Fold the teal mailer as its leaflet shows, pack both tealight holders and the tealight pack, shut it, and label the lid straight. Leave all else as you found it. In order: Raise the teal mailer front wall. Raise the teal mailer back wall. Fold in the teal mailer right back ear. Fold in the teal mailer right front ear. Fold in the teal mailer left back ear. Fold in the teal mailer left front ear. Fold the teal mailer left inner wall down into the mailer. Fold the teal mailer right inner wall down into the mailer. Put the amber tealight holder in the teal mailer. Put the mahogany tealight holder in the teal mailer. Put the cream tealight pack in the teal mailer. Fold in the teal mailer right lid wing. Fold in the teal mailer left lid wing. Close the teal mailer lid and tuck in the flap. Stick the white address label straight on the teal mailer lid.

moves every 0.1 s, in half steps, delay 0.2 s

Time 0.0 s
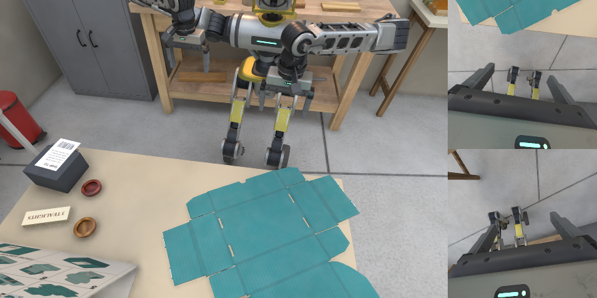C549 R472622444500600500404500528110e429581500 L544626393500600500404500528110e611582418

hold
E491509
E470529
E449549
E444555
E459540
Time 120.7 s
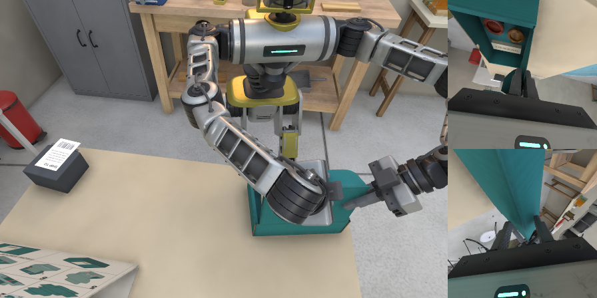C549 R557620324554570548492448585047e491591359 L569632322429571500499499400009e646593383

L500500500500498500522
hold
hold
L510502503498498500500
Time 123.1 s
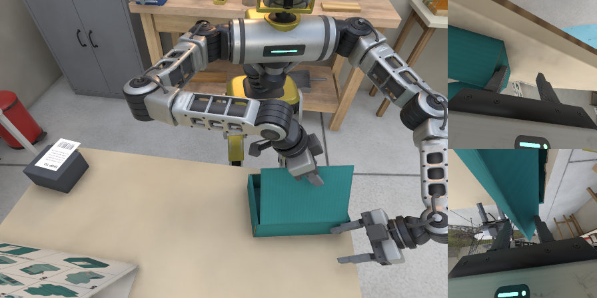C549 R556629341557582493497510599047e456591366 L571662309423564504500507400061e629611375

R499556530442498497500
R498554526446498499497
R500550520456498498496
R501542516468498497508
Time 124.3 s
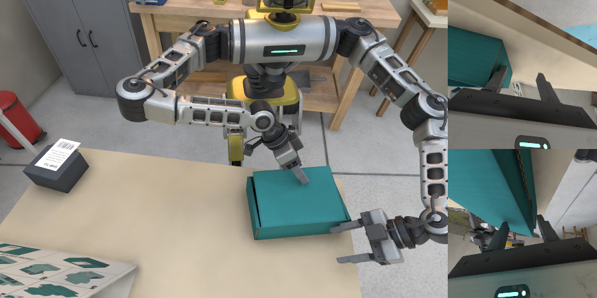C549 R555648354558581487497518598062e452594368 L570662309423564505500507400062e630611375

R501520508
hold
hold
R494480502502500502476 L501480492
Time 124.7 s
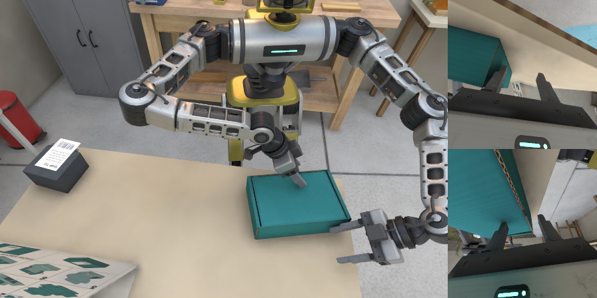C549 R556652355558581496497508600062e453597368 L570662309423564505500507400062e629611375

R484460503500500502500 L503458486500500500468
R454464502496504504500 L509434491
R420486505493506507500 L517424507500500498460
R396496507489508507500 L511430533497498492476
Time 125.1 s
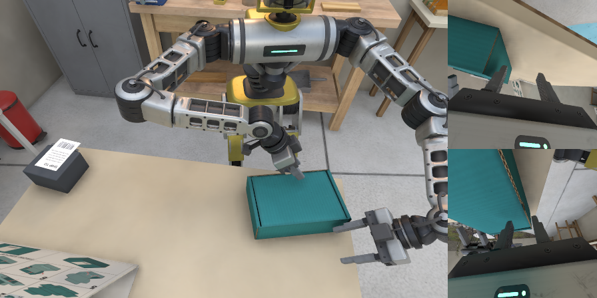C549 R551647356556582495498508600038e449594370 L571654308423564505500508400032e630607374

R382500508489508509500e411486582 L497446558495498484500
R376500506489508509500 L488458575494498478500
R372500507489510509500 L483466580492498479500
R370502509489510511500 L483476566495498482500
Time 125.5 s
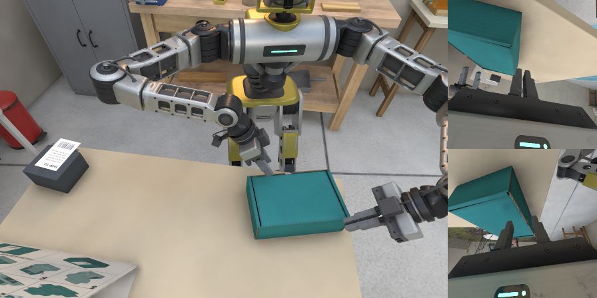C549 R526646357551585484503517599038e430592387 L572642318431572501502504400006e644597381

R370500509489508511500 L488484545497500488500e517468517
R370500507487508511500 L494494523499500494500
R370500507487510511500 L497498508500500498500
R370500507489510511500
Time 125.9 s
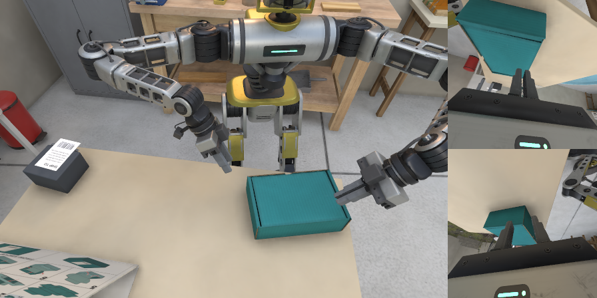C549 R498646359543586473508526596038e415594416 L569638329438579498504500400006e649590386

R370500507489510511500e499516627
R370500509489510511500e506516620
R370500509487510509500e517514607
R371500517487510511500e525516600
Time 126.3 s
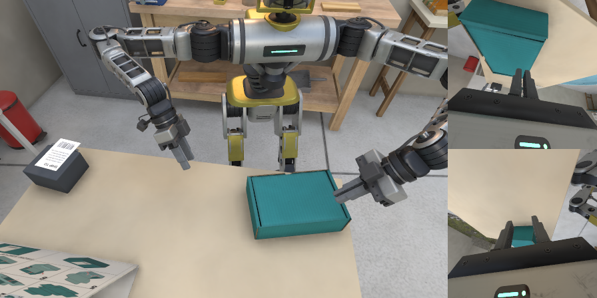C549 R470646361534586462513535593038e414597444 L569638329438579498504500400006e649590386

R372498525487510511500e530516594
R374498533485510513500e536512591
R377498540485512513500e541514585
R379498546485512513500e545518579
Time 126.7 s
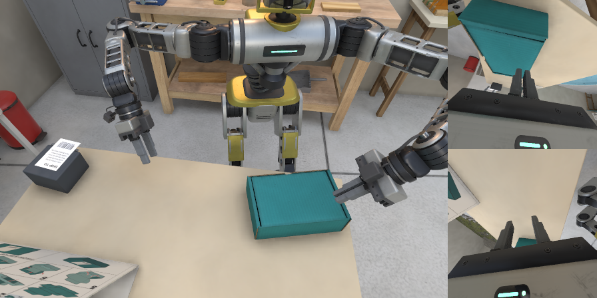C549 R442645366524584451517546587038e421600465 L569638329438579498504500400006e649590386

R382498550483512513500e546522564
R382498550483514513500e543526553
R382496550483514513500e538526541
R382496552485512513500e531526530
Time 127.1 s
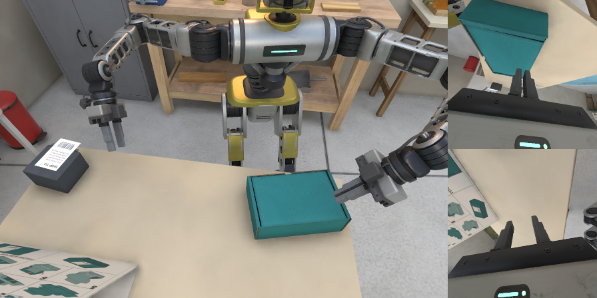C549 R416645377511579439520558579038e430605480 L569638329438579498504500400006e649590386

R380496552485512513500e524528518
R384498550485512513500e515528507
R392498547485512513500e510528501
R417498537489510511500
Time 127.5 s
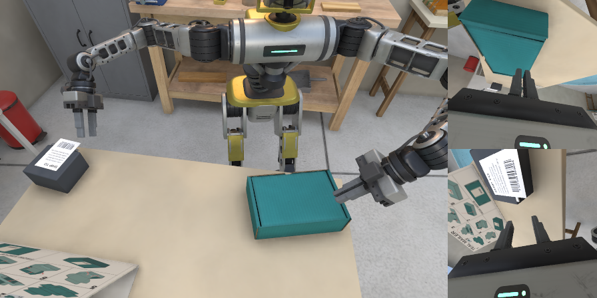C549 R393644387500572431521568571038e435610483 L569638329438579498504500400006e649590386

R448498524493506507500
R475498512
hold
hold
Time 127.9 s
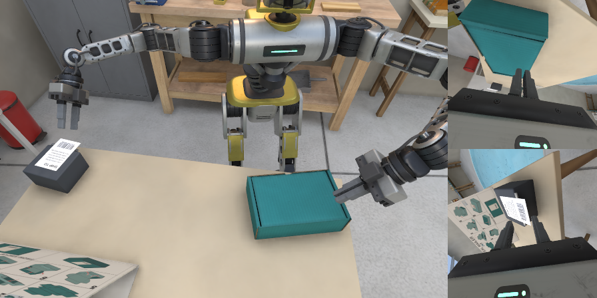C549 R377644394492566426520574564038e436614483 L569638329438579498504500400006e649590386

hold
R487508491
R474518482500496500500
R479526470
R491530465
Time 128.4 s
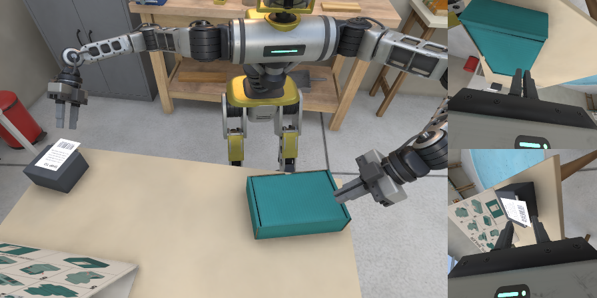C549 R375645393491566426520574564038e434615480 L569638329438579498504500400006e649590386

R497528468
R498520476500500500482
R499506488
R500494496
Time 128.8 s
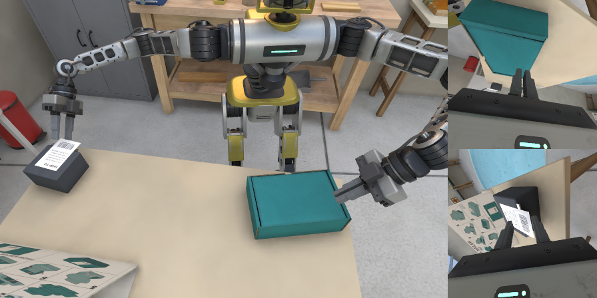C549 R373651386493566426519574564038e430616476 L569638329438579498504500400006e649590386

R500492500
hold
R500500500
R500500500500500500480
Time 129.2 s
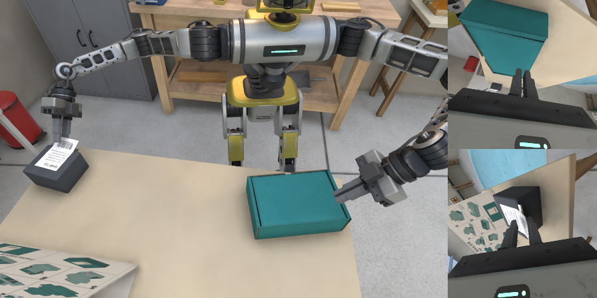C549 R373650385493566426519574564020e430615475 L569638329438579498504500400006e649590386

hold
R500500500
hold
hold
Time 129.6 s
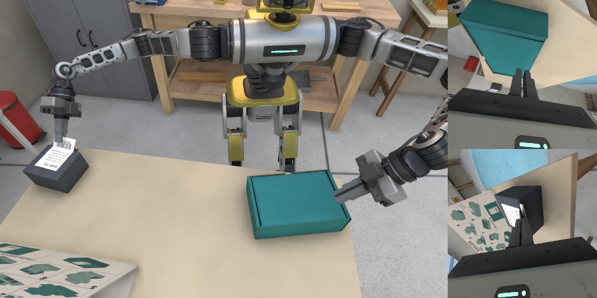C549 R373649385493566425519575564000e430615475 L569638329438579498504500400006e649590386

hold
R500488498
R497468492e494492495
R495452484e487484489
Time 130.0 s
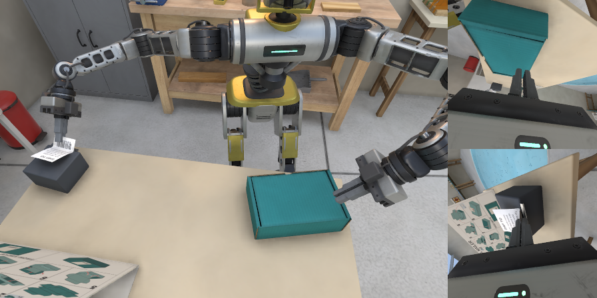C549 R373649385493566425519575564000e430615475 L569638329438579498504500400006e649590386

R494448482e485480487
R497442486
R501438492
R517442487
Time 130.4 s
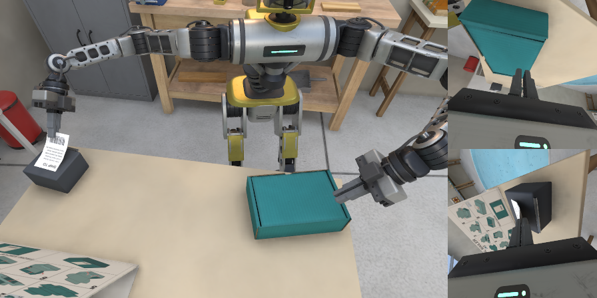C549 R372639382493566426519574564000e427611473 L569638329438579498504500400006e649590386

R536454477500498500500
R562472453500496500500
R582490429500494500500e493490493
R593500418500494500500e486492479
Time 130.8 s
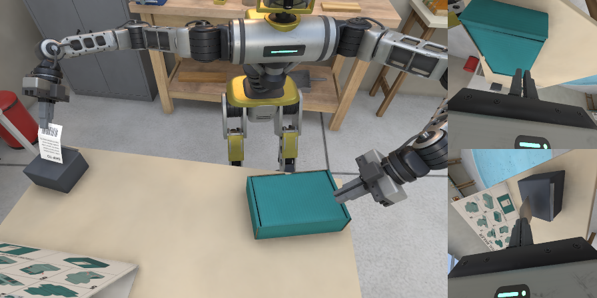C549 R378628378493567426519574565000e426606473 L569638329438579498504500400006e649590386

R595500416500494500500e482490471
R598500420500494500500
R602500423500494500500
R607500433498494500500e478482458
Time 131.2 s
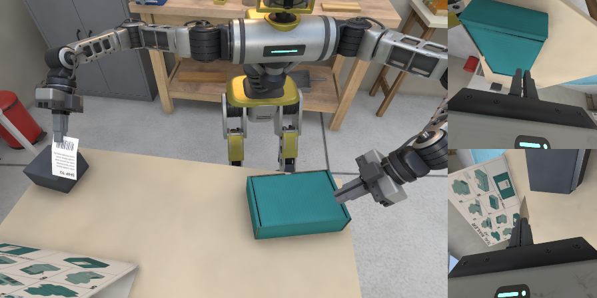C549 R398627360497567426515574566000e422604467 L569638329438579498504500400006e649590386

R612500442498492500500e480490457
R617500454500492498500e482490453
R621500462500492498500e483488445
R624500467500492500500e483486439
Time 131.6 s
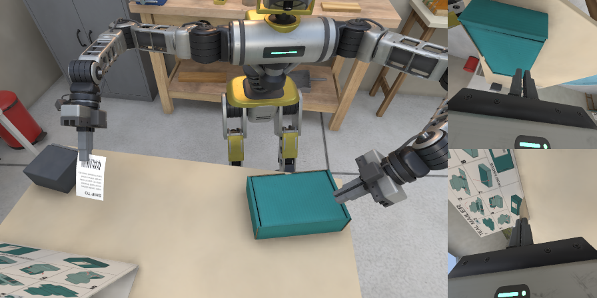C549 R421627346500566425512574566000e418600458 L569638329438579498504500400006e649590386

R624500469500492500500e482486431
R622500470500492500500e485488417
R622500470500492498500
R624498467500492498500
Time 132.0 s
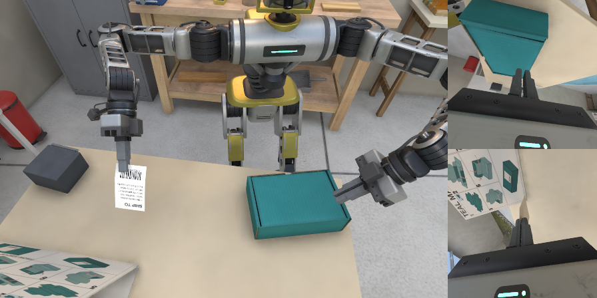C549 R448627339505566425508574566000e414597442 L569638329438579498504500400006e649590386

R624500469500492500500
R622500470500492500500
R622500470500492498500
R624500473500492500500
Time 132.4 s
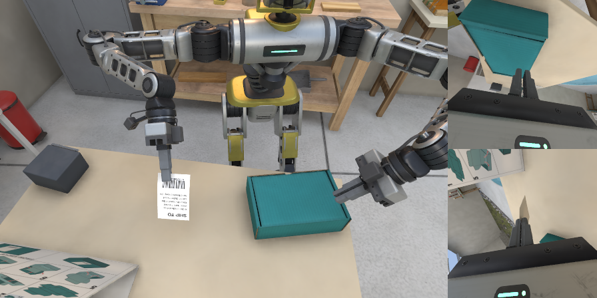C549 R475627332509566426503575567000e415593416 L569638329438579498504500400006e649590386

R627500481500492500500e562480374
R624500496500490500500e571476390
R621498512500490500500
R617498526500492500500
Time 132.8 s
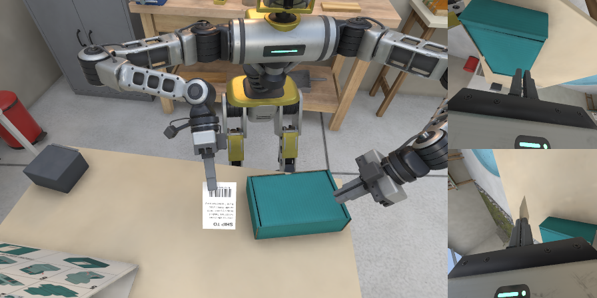C549 R502627327514566426500574567000e428588389 L569638329438579498504500400006e649590386

R611500537500492500500
R606500543500492500500e595486432
R600500544500492498500
R577500534500494498500
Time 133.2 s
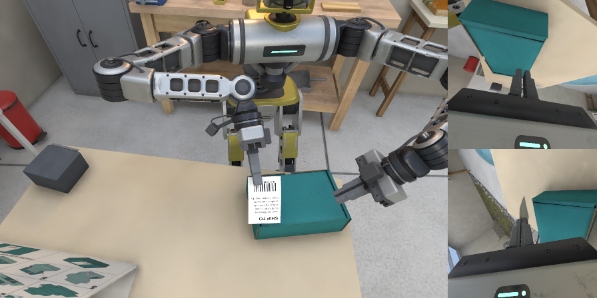C549 R527627333518566427496574567000e448586371 L569638329438579498504500400006e649590386

R548500522500496500500
R523500510
hold
hold
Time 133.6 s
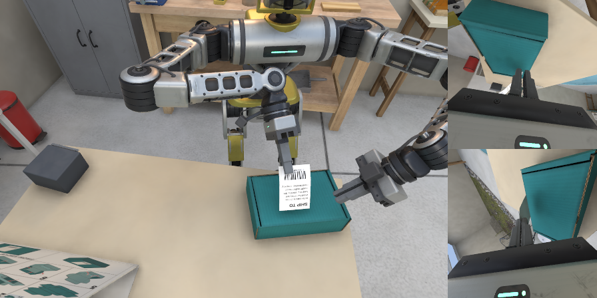C549 R542627340521566428493575566000e460585365 L569638329438579498504500400006e649590386

hold
hold
R500522500
R498544502 L496502500
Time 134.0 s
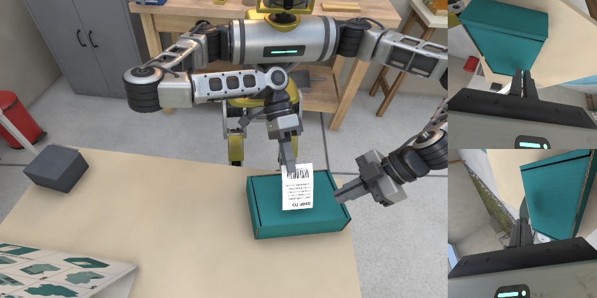C549 R542627340521566428493575566000e460585365 L569638329438579498504500400006e649590386

R499552510 L476510500500498500500
R498548518 L450518500500496500500
R498546520 L424528502500494500500
R498544520 L412536501500494500500
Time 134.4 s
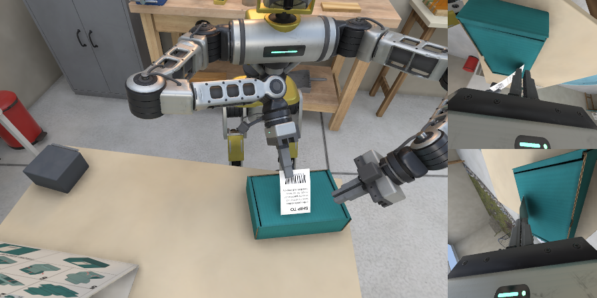C549 R542636341521566428493574566000e461591364 L566639329438579497505500400006e646590383

R499542516 L424538500500494500500e453500468
R499538512e506518498 L446536501e464500477
R499530508 L470532499e475510484
R499522506 L484528499e487516491
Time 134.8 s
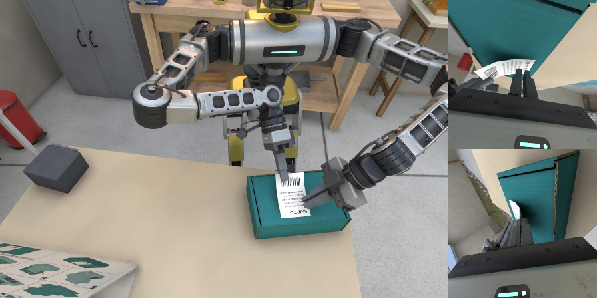C549 R541645345521566428493575566000e462597363 L549647329439579495509500400006e637591377

R500514504 L494516499
hold
hold
hold
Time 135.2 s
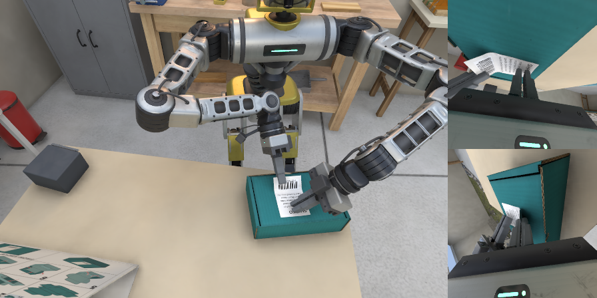C549 R541649346521566428493575566000e463598363 L546650329438578494509500400005e635593376

R502496500502500500513
R500492502
R497486516510498501500
R494474527518498500500
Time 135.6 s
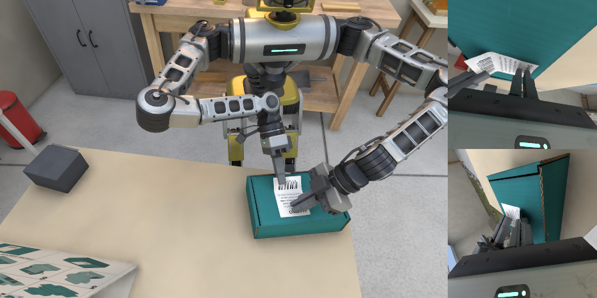C549 R541649346521566428494574567013e463598363 L546650329438578494509500400005e635593376

R490470529520500502500
R488472527522500502500 L500508502
R475474514526498494500 L501498506
R458474500529494486540 L499488514
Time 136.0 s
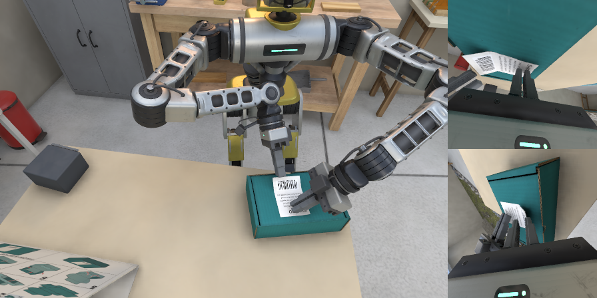C549 R540644352520575437492566575013e460593364 L546650329438578494509500400005e635593376

R435472489536490479540 L497486536
R420468481544488474540 L494494553
R409470470546490472540 L495512541
R402474462544490472540 L500520518
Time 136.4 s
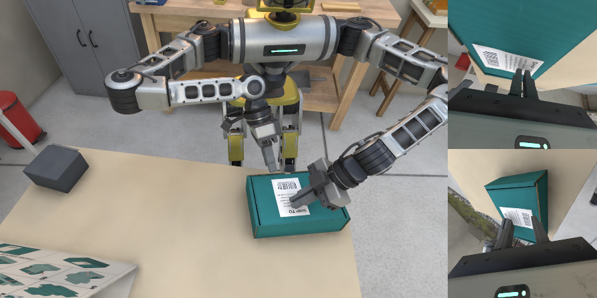C549 R529638351532585458494546589062e435591380 L545649334438579494509500400006e638590377

R400476460542488472519 L501508510
R402476462540488473500 L499486514
R417480469536490477500 L497484534
R436484477529492482500 L494494553
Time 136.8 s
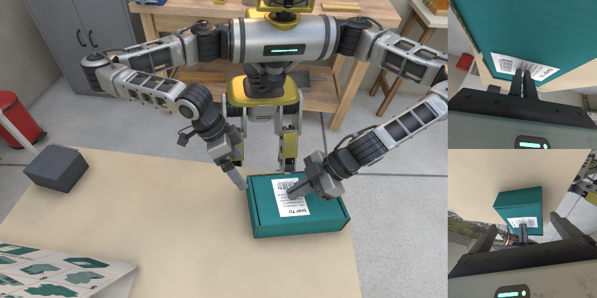C549 R507632343552585489494517598110e423593396 L545650339438579494509500400006e639590378

R465490487515494491500 L496512543
R490498495506498498500 L498524520
L501520506
L500510502
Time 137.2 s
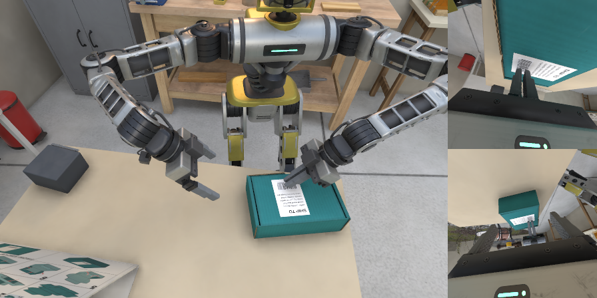C549 R496629338562578506490500600110e424594396 L544650347439579494509500400006e641589380

L500510502502500498500
hold
hold
hold
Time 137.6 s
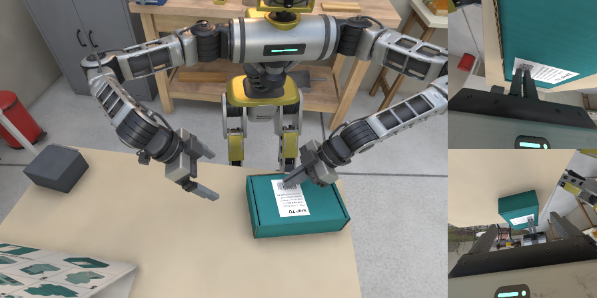C549 R496629338562579506490500600110e424594396 L544651347438578493510499400006e641589380

hold
hold
R500502498
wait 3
L502488502e500486502
L510466503502500498540e509476509
L534454499500500500540e530478526
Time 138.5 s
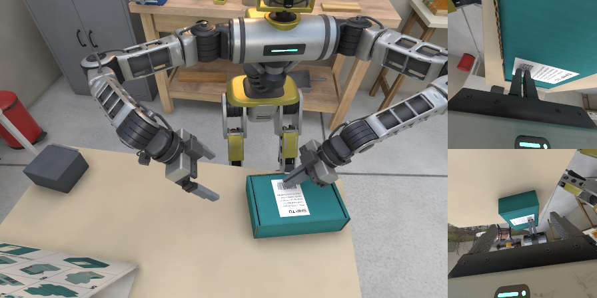C549 R496629338561579506490500600110e424595396 L544650348439579494510500400006e641588380

R500498500 L566458498500500500540e554490544
L592464500500500500540e565502559
L604466501500500500540e568506569
L609466503502500500540e562506573
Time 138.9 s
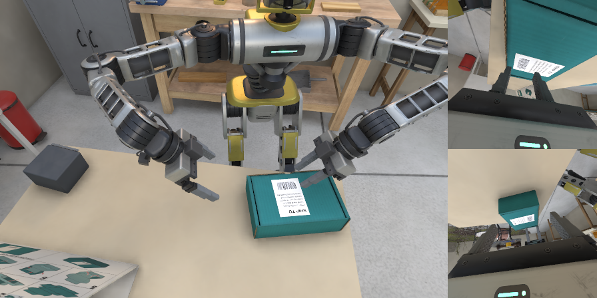C549 R496629338562579506490500600110e424595395 L557641348439579494510500401046e651585389

L610466501502500500540e554502574
L612466499500500500531
L608466499
L592472500
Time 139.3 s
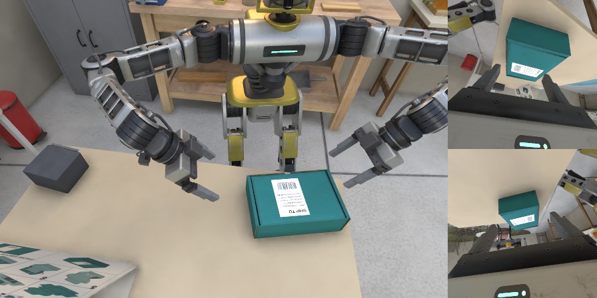C549 R496629338562579506490500600110e424595396 L581634348438579494510500401110e664586405

L570480500
L538490501
hold
hold
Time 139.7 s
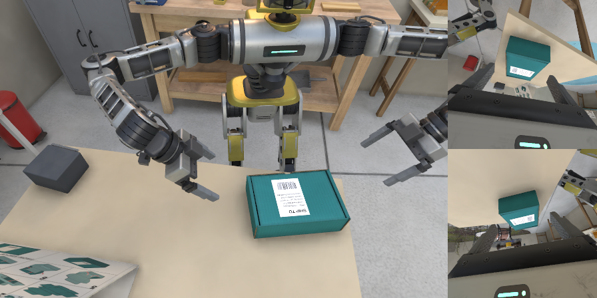C549 R496629338562579506490500600110e424595396 L596629348438578494510500401110e668588413

L500500498
hold
L500500500
hold
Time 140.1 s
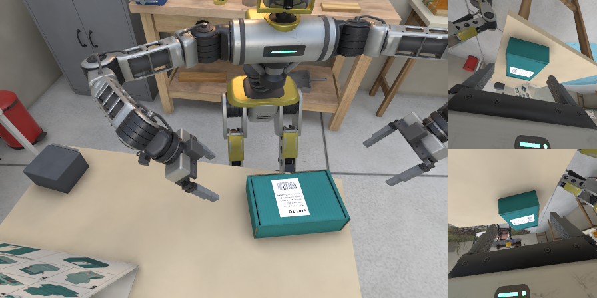C549 R496629338562579506490500600110e424595396 L597629348439579494510500401110e668588413

hold
hold
hold
hold
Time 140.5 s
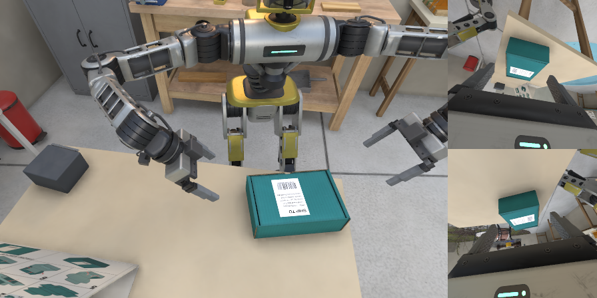C549 R496629338562579506490500600110e424595395 L596629348439579494510500401110e668588413

hold
hold
hold
hold
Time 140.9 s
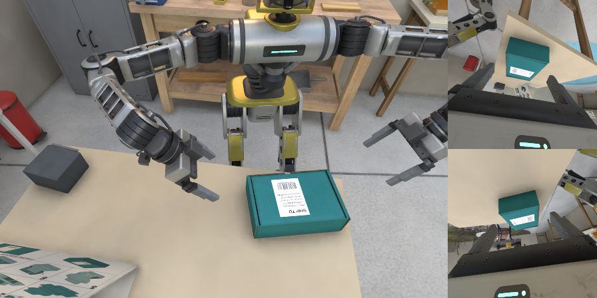C549 R496629338562579506490500600110e424595395 L596629348439579494510500401110e668588413

done
